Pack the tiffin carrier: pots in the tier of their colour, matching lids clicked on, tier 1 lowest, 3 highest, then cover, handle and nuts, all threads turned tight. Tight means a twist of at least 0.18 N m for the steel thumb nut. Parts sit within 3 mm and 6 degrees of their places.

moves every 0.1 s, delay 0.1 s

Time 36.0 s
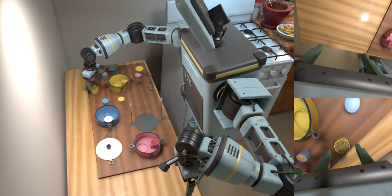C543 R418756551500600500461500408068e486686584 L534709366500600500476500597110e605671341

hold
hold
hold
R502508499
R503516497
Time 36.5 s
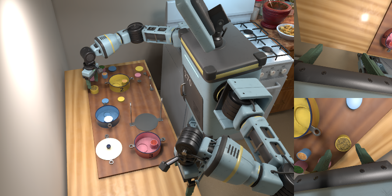C543 R418757551500600500461500408068e486686584 L534709366500600500476500597110e605671341

R502521497
R500520499499500501487
R500516499
R500510499
R500506500
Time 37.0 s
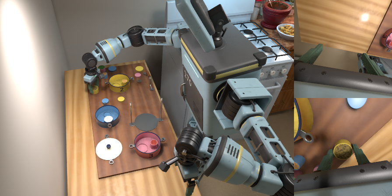C543 R419766550500600500461500408055e486691582 L534709366500600500476500597110e605671341

hold
hold
R500499500500500500492
hold
R500500500500500500496
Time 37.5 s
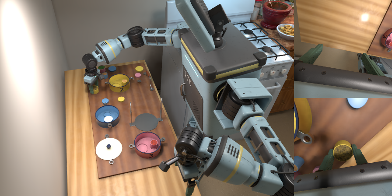C543 R419767550500600500461500408049e486691582 L534709366500600500476500597110e605671341

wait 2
R500487500
R502473500e500484508
R508458503500499500500
R518454507500496500500
R532468513500481500500
